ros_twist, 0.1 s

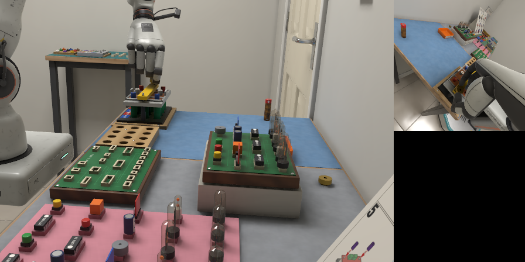R 373 357 88, -1 1 -100, 31 -95 -1, 12, tips 25 42 155, 25 91 157, 9 61 105, -14 57 93, -31 57 81. Base. Camera 610 -862 338, -8 95 -31, 100 9 4

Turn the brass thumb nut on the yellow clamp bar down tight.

twist: {linear: {x: 0.006, y: -0.004, z: -0.007}, angular: {x: 0.05, y: -0.05, z: 2.06}}
gripper: {position: 0.012}
thumb: {thumb_x: 0.000, thumb_y: 0.000, thumb_z: 0.000}
index: {index_x: 0.000, index_y: 0.000, index_z: 0.000}
middle: {middle_x: 0.000, middle_y: 0.000, middle_z: 0.000}
ring: {ring_x: 0.000, ring_y: 0.000, ring_z: 0.000}
little: {little_x: 0.000, little_y: 0.000, little_z: 0.000}
cmd_vel: {linear: {x: 0.000, y: 0.000}, angular: {z: 0.00}}
